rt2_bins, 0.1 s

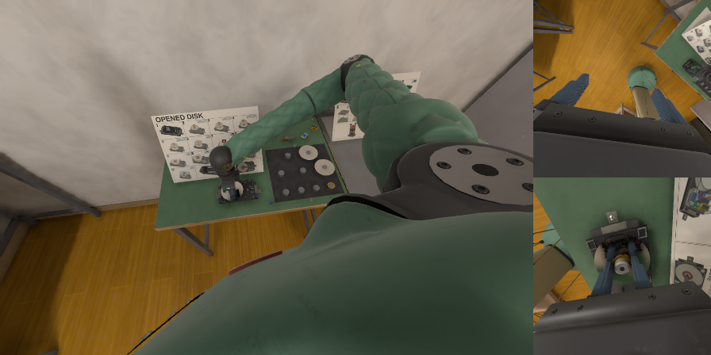R 532 -115 48, 0 0 -100, 92 -39 0, 32. L 548 499 642, 0 0 -100, 0 -100 0, 110. Base. Head -32 58. Camera 120 -33 770, 45 -28 -85, -52 -85 1

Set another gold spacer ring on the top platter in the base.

0 128 128 128 128 128 128 89 128 128 128 128 128 128 0 128 128 128 128 128
